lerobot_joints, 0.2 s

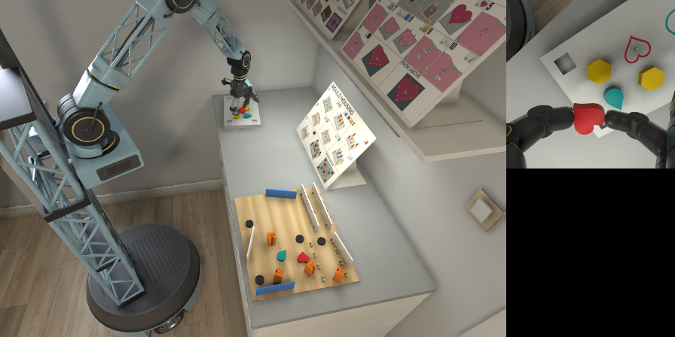R joints 2 44 15 101 -17 35 -3, 742 106 91, 4 1 -100, 91 42 4, 34, tips 0 -31 158, 30 110 169, 0 27 159, -30 111 168. Torso joints 598. Camera 50 -967 966, 41 57 -71, 82 -57 1
{"j1.pos": 2.0, "j2.pos": 44.0, "j3.pos": 14.6, "j4.pos": 100.6, "j5.pos": -17.3, "j6.pos": 35.4, "j7.pos": -2.5, "grip.pos": 22, "thumb_x.pos": 0.0, "thumb_y.pos": -30.9, "thumb_z.pos": 158.2, "index_x.pos": 30.3, "index_y.pos": 110.0, "index_z.pos": 168.8, "middle_x.pos": 0.0, "middle_y.pos": 26.5, "middle_z.pos": 159.5, "ring_x.pos": -30.3, "ring_y.pos": 111.1, "ring_z.pos": 168.1, "t1.pos": 598.4}

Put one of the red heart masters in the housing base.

{"j1.pos": -4.6, "j2.pos": 47.2, "j3.pos": 12.5, "j4.pos": 95.7, "j5.pos": -16.0, "j6.pos": 36.1, "j7.pos": 8.9, "grip.pos": 12, "thumb_x.pos": 0.0, "thumb_y.pos": -29.1, "thumb_z.pos": 157.6, "index_x.pos": 30.3, "index_y.pos": 115.7, "index_z.pos": 164.1, "middle_x.pos": 0.0, "middle_y.pos": 23.1, "middle_z.pos": 158.5, "ring_x.pos": -30.3, "ring_y.pos": 115.8, "ring_z.pos": 164.4, "t1.pos": 598.5}
